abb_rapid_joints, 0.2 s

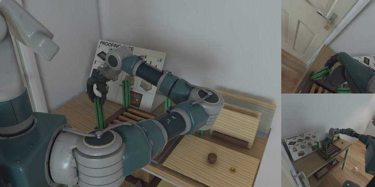R joints 84 41 -71 109 90 -67 1, 498 4 175, 1 2 -100, 40 92 2, 24, tips 14 27 125, 24 66 126, 7 66 126, -10 42 56, -22 41 51. Torso joints 607. Base. Camera -279 -318 662, 86 17 -49, 19 -98 -1
MoveAbsJ [83.8,41.3,-71.3,109.2,89.6,-67.1,0.7], vmax, fine, tool0;
g_MoveTo 24.2;
Set_thumb [14.0,26.6,124.6];
Set_index [23.6,65.6,125.8];
Set_middle [6.6,65.9,125.8];
Set_ring [-10.4,42.0,56.3];
Set_little [-21.8,41.4,51.4];
Set_torso [606.9];
Set_base [0.0,0.0,0.0];

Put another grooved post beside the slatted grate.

g_MoveTo 33.8;
Set_thumb [15.0,22.6,124.7];
Set_index [23.6,70.9,125.8];
Set_middle [6.6,71.2,125.8];
Set_ring [-10.4,41.0,60.3];
Set_little [-20.8,39.4,56.4];
Set_base [0.1,0.1,0.0];
